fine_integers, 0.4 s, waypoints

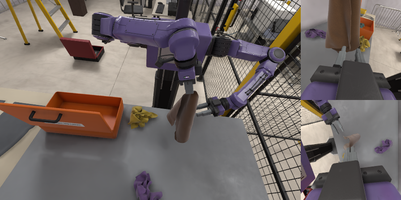R 466 52 1278, 0 34 -94, 100 0 0, 2. L 394 158 1052, 30 -92 -26, -95 -32 0, 31. Base. Camera 842 -62 1657, -62 -5 -78, -14 99 4
46574,5177,127763,-20311,-20344,-3552,194,39378,15765,105196,16603,-11954,12745,3142,0,0,0

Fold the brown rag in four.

46596,5163,127762,-20313,-20336,-3558,0,40418,12174,104024,16818,-11735,12937,2841,-3,0,0
